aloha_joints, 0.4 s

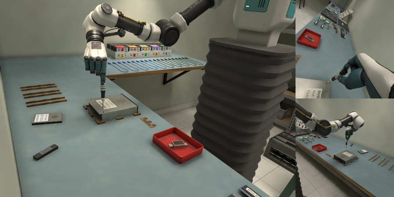R joints 40 20 65 58 -89 -64, 580 -270 968, 5 14 -99, 47 87 14, 2, tips 22 37 124, 18 63 126, 6 45 63, -10 43 56, -21 38 54. Torso joints 456. Base. Camera 968 363 1226, -65 -65 -40, -73 67 9
[0.702, 0.343, 1.137, 1.007, -1.556, -1.114, 0.02, 0.022, 0.037, 0.124, 0.018, 0.063, 0.126, 0.006, 0.045, 0.063, -0.010, 0.043, 0.056, -0.021, 0.038, 0.054, 0.456, 0.000, 0.000, 0.000]

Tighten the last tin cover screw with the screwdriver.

[0.895, 0.313, 0.811, 0.990, -1.683, -1.434, 0.00, 0.022, 0.058, 0.115, 0.020, 0.040, 0.117, 0.007, 0.044, 0.063, -0.010, 0.043, 0.055, -0.020, 0.039, 0.054, 0.456, 0.000, 0.000, 0.000]
